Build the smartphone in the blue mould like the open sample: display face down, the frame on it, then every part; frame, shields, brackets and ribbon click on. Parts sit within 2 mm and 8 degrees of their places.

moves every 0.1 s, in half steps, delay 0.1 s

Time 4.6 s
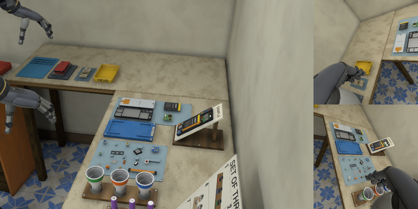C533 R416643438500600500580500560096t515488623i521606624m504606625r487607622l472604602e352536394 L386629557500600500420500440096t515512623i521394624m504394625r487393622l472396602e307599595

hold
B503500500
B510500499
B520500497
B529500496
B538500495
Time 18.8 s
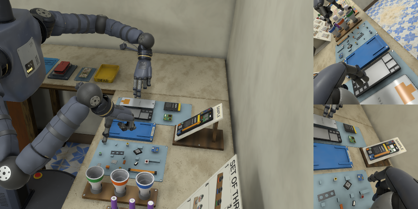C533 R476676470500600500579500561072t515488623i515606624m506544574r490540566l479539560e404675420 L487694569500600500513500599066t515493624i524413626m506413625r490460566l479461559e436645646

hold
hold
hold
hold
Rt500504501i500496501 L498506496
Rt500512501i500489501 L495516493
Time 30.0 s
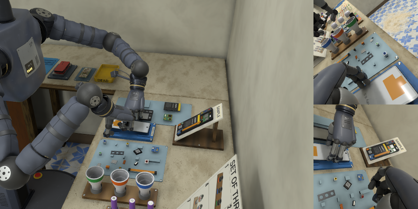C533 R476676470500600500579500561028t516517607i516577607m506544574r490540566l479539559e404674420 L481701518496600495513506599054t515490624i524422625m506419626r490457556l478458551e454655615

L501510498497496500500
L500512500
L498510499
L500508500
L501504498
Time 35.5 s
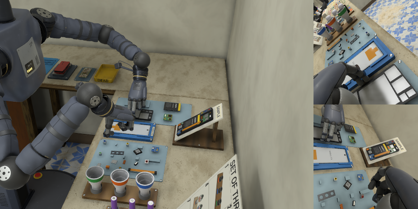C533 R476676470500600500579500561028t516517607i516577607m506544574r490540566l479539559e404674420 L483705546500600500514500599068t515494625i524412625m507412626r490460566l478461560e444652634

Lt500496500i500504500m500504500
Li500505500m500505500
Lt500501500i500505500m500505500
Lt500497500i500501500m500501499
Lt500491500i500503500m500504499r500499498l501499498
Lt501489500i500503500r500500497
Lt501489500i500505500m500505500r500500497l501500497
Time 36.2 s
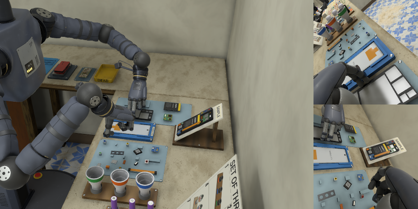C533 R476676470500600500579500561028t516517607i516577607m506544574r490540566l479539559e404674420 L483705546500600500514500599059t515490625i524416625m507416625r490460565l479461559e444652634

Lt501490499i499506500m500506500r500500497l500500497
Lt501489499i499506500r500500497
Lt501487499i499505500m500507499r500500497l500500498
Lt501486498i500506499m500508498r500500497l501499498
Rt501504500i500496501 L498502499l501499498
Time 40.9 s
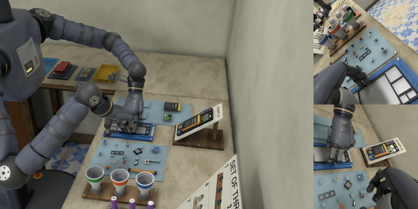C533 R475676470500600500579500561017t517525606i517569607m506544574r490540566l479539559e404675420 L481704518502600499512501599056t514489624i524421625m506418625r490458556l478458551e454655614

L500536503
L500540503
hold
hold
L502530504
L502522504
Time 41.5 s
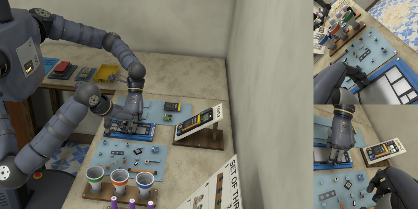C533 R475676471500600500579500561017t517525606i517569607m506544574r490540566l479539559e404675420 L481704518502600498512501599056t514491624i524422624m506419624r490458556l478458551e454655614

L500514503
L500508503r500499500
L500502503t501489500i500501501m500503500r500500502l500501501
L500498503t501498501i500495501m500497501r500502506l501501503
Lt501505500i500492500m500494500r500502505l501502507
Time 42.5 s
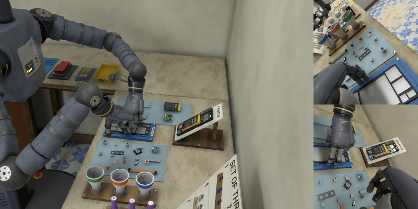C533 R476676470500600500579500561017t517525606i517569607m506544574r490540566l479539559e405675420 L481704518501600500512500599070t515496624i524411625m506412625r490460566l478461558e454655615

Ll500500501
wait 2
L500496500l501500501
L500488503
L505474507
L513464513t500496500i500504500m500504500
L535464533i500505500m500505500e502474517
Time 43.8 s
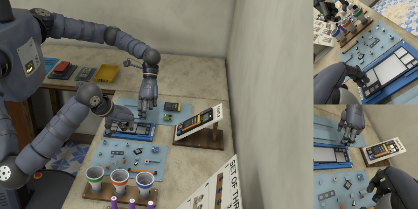C533 R476676470500600500579500561017t517525606i517569607m506544574r490540566l479539559e404674420 L499695536501600499512501599058t515490624i524417625m506417625r490460566l479461559e454649620

L581500579502500501500t500499500i500501500m500501500r500500501
L581502579t500501500
L579508575m500499500l500499500e517482472
L572518567t500501500
L548524545
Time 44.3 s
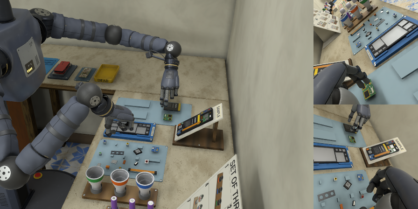C533 R476676470500600500579500561017t517525606i517569607m506544574r490540566l479539559e404674420 L521696557500600499512501599056t515488624i524419625m506418625r490460567l479461560e458645614

L523526523
L508518509
hold
hold
hold
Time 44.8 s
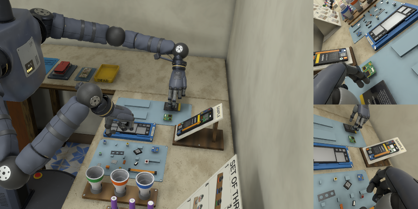C533 R476676470500600500579500561017t517525606i517569607m506544574r490540566l479539559e404674420 L526700562500600500512500599056t515489624i524419625m506418625r490460567l479461560e458646611

L500508500
L501516498
L501522498
L501524498
L500518500
L499508502
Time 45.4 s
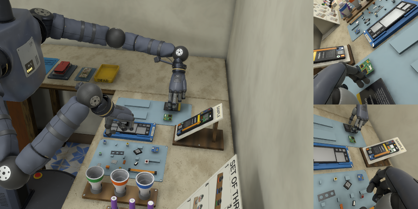C533 R476676470500600500579500561017t517525606i517569607m506544574r490540566l479539559e404674420 L526705562500600500512500599056t515489624i524418625m506418625r490460567l479461560e458648609

L500502500
hold
L500500500
Lt500496500i500504500m500504500
Lt500495500i500505500m500505500
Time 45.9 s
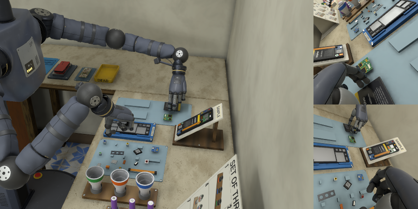C533 R476676470500600500579500561017t517525606i517569607m506544574r490540566l479539559e404674420 L526706562500600500512500599055t515488624i524419625m506419625r490460567l479461560e458648609

Lt500495500i500505500
Lt500495500i500499500m500505500
Lt500496500m500505500
Lt500496500m500499500
Lt500498500i500502500m500501500r500500499
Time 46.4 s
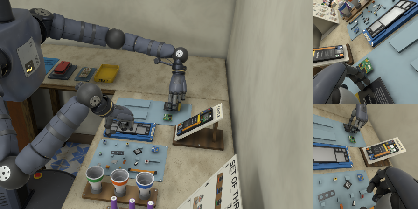C533 R476676470500600500579500561017t517525606i517569607m506544574r490540566l479539559e404674420 L526705562500600500512500599048t515484624i524420625m506422625r490460567l479461560e458648609

Lt500493499i499506499m500504499r500500498l500500499
Lt501488498i499508499m500507499r500500497l501500497
Lt501486497i499507499m500508498r500500497
Lt501486498r500500497l501500497
Lr500500497
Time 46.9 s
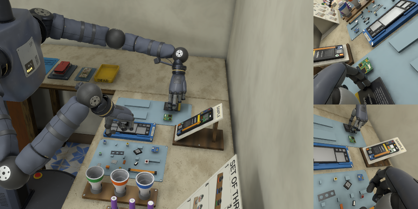C533 R476676470500600500579500561017t517525606i517569607m506544574r490540566l479539559e404674420 L526705562500600500512500599046t515483624i523424625m506422625r490460563l479461557e458648609

Lr500500497l500500498
Lr500500497l500500498
hold
Lr500499497l500499498
L500498500
L498490499
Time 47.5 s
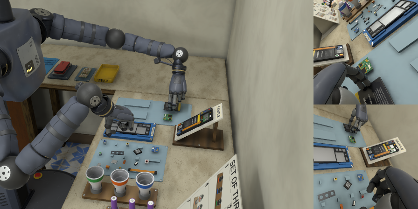C533 R476676470500600500579500561017t517525606i517569607m506544574r490540566l479539559e404674420 L526705562500600500512500599046t515483624i523424625m506422625r490460558l479460553e458648609

L497474498r499499499l500499498
L491458493499500502500
L467450471
L444454448498502503500r500499499e485490544
L425470434e484500540
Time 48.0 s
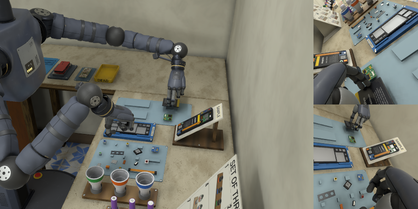C533 R476676470500600500579500561017t517525606i517569607m506544574r490540566l479539559e404674420 L521696557499600499512501599045t514483624i523424625m506422625r490459557l478459551e457646616

L414486425496500505500e483512532
L409496421495500503500e486518522
L409500421495502503500e489518511
L409500418495502503500e494514501
L409502421496500505500e499512494
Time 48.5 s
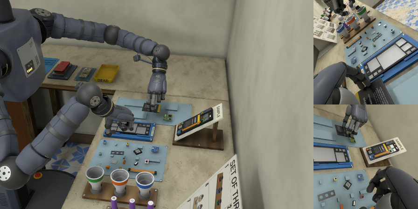C533 R476676470500600500579500561017t517525606i517569607m506544574r490540566l479539559e404674420 L498694537496600496513504599045t514483624i523424625m506422625r490458556l478459551e453649621

L412508424496500505500e501514488
L422516431
L446522452
L473526476
L489516491
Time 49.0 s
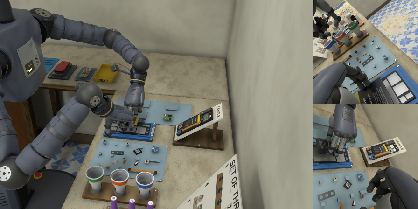C533 R476676470500600500579500561017t517525606i517569607m506544574r490540566l479539559e405675420 L478698520494600495513506599045t514483624i523424625m506422625r490458556l478459551e454653617

L498506499
hold
hold
L501506498
L501512498500498500500
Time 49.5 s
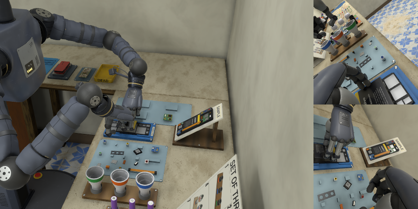C533 R476676470500600500579500561017t517525606i517569607m506544574r490540566l479539559e405675420 L478699519494600494513506599045t514483624i523424625m506422625r490458556l478459551e453654617

L501512498
L500510500
L500506500
L500504500
L503502500498500499500
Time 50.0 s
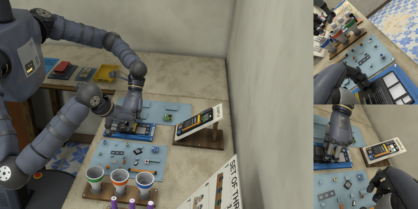C533 R476676470500600500579500561017t517525606i517569607m506544574r490540566l479539559e405675420 L478702519494600494512506599045t514483624i523424625m506422625r490458556l478459551e453655616

L503500500500500497500
L500500500499500494500
L497500500499500492500
L498502503499498492500
L499502504
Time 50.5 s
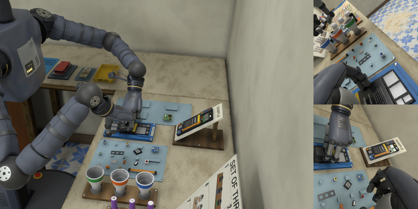C533 R476676470500600500579500561017t517525606i517569607m506544574r490540566l479539559e405675420 L478702519499600493512507599045t515483624i523424625m506422625r490458556l478459551e452656618

L499500502501500498500
L500500500506500499500
L500502497508500499500
L500502497510500497500
L498502499
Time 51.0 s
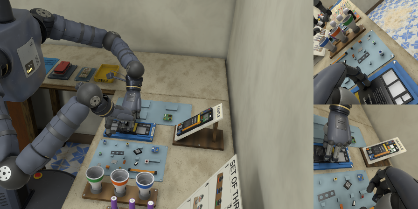C533 R476676470500600500579500561017t517525606i517569607m506544574r490540566l479539559e405675420 L478703519501600498512502599045t514483624i523424625m507422625r490458556l478459551e454654616

L498504499503500500500r500499500
Lt501491499i500502500m500505499r500500501l500501501
Lt501499500i500497500m500499500r500501503l501502505
Lt501505500i500494500m500496500r500502508
Lt501507500i500493500m500495500r500501505l500501504
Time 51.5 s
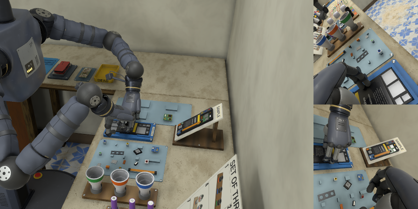C533 R476676470500600500579500561017t517525606i517569607m506544574r490540566l479539559e405675420 L478703519501600500512500599046t514483624i523423625m507421625r490459559l479460554e454654616

Lt501508500i501494500
Lr500500502l500500502
Li500499500m500498500r500501503
Lt500499500r500500502l501500502
Li500501500r500500502
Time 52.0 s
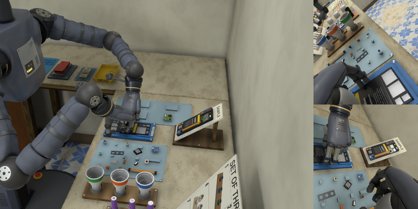C533 R476676470500600500579500561017t517525606i517569607m506544574r490540566l479539559e405675420 L478703519501600500512500599059t515491624i524416625m506418625r490460565l478461558e454654616

Lm500498501l500500502
hold
Ll500500501
Lm500497501
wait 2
L500496500
L502492501
L508480503500492500500m500499500
L517470508500480500500m500502500
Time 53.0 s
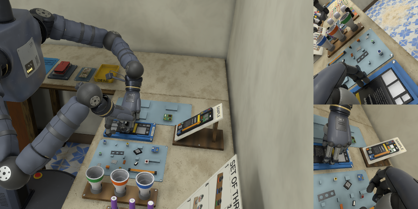C533 R476676470500600500579500561017t517525606i517569607m506544574r490540566l479539559e405675420 L478702519501600500511500599059t515489624i524417625m506415626r490460566l478461560e454653617

L535470520500462500500
L554476532500444500500
L561486535500436500500
L558494533500434500500e494488521
L554498532500432500500
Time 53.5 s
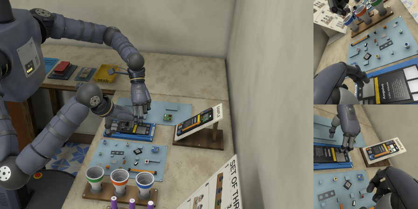C533 R476676470500600500579500561017t517525606i517569607m506544574r490540566l479539559e405675420 L490696526501600500466500594058t515489624i524417625m506417626r490460566l478461560e452650623

L552498531500432500500
L552500531500432500500
L555500530500432500500
L557502532500432500500
L558504533500434500500
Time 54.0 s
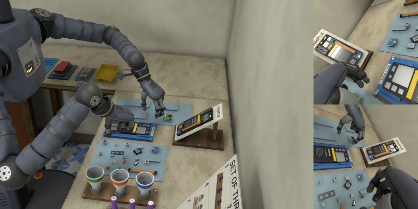C533 R476676470500600500579500561017t517525606i517569607m506544574r490540566l479539559e405675420 L505696535500600500417500555057t515489624i524417625m506417626r490460566l478461560e452651622

L563508537498436499500
L564514538500444500500e510502475
L547522527500466500500
L527524514
L509518507
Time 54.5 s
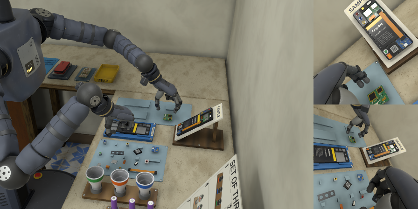C533 R476676470500600500579500561017t517525606i517569607m506544574r490540566l479539559e404674420 L520700543500600500401500513057t515489624i524417625m506417626r490460566l478461560e454653617

hold
hold
L498500499
hold
Lt500502500i499497501m500505498
Lt499509501i496489502m499519489
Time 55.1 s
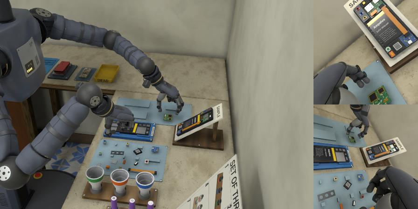C533 R476676470500600500579500561017t517525606i517569607m506544574r490540566l479539559e404674420 L521701544500600500401500513057t515489624i524416625m506418625r490460566l478461560e454653617

Lt500517500i494482500m499532472
Lt500519498i493482497m500532460
Lt500514498i495489497m502518462
hold
Lm500501491
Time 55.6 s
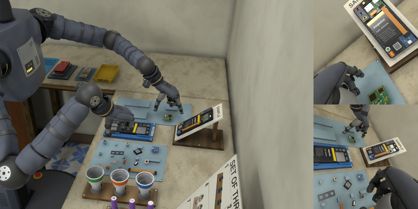C533 R476676470500600500579500561017t517525606i517569607m506544574r490540566l479539559e404674420 L521701544500600500401500513072t515512623i516394624m506456577r490460566l478461560e454653617

Lm500501497
Lt500492501i499504501
L500500500t500485501i499512502
L500502500t500485499i500512501
L500506500t500488494i500513495
L500510500t500489487i500511490
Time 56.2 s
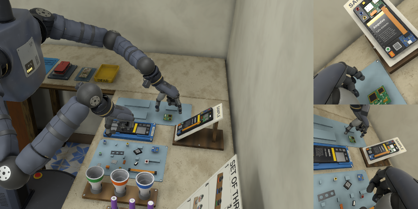C533 R476676470500600500579500561017t517525606i517569607m506544574r490540566l479539559e404674420 L521702544500600500401500513050t515497623i515407625m506457574r490460566l478461560e454654617

L500512500t501489485i501513483
L500512500t501490488i501511487
L500510500t501494494i501505493
L500510500t500496498i500503499
L499510502t500498499i500502499
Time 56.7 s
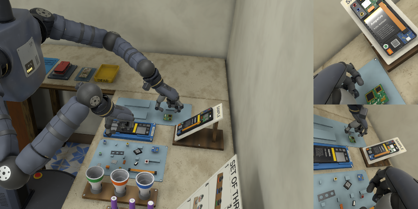C533 R476676470500600500579500561017t517525606i517569607m506544574r490540566l479539559e404674420 L521705544500600500401500513027t516482607i516424608m506457574r490460566l478461560e453655616

L499510502t500496499i501504499m500500498r500500498l500500499
L500510500t500500499i500501500m500499500r500500499l501500500
L500510500t500498500i500503500m500500499r500500499l501500499
L498510499t500501500i500499500m500500501r500500501l500500501
L498510499
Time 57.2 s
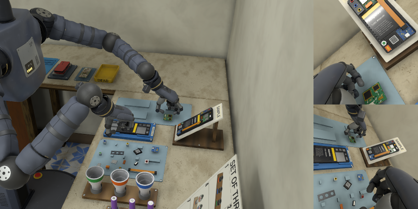C533 R476676470500600500579500561017t517525606i517569607m506544574r490540566l479539559e404674420 L521708544500600500401500513022t516479606i517428607m506457573r490460565l479461559e453656616

L500508500
L500506500
L500506500
L500506500
L500504500
